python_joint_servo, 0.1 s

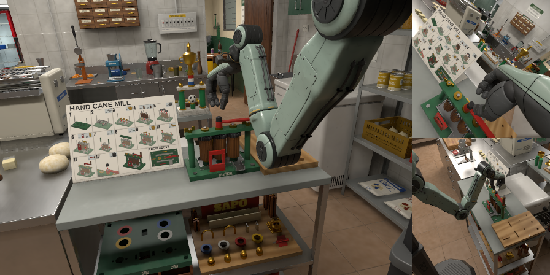R joints 25 26 125 12 -113 -7, 588 -167 238, 3 2 -100, 99 -14 3, 26, tips 19 34 148, 31 79 150, 8 79 150, -13 49 79. Torso joints 744. Camera -122 492 515, 71 -59 -39, -66 -75 -5
arm.servo_j([0.428, 0.454, 2.173, 0.209, -1.971, -0.129])
arm.gripper.move(0.026)
arm.move_thumb(0.019, 0.034, 0.148)
arm.move_index(0.031, 0.079, 0.150)
arm.move_middle(0.008, 0.079, 0.150)
arm.move_ring(-0.013, 0.049, 0.079)
torso.move(0.744)

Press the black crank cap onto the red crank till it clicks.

arm.servo_j([0.428, 0.490, 2.175, 0.213, -2.011, -0.120])
arm.gripper.move(0.025)
arm.move_thumb(0.019, 0.033, 0.149)
arm.move_index(0.031, 0.078, 0.150)
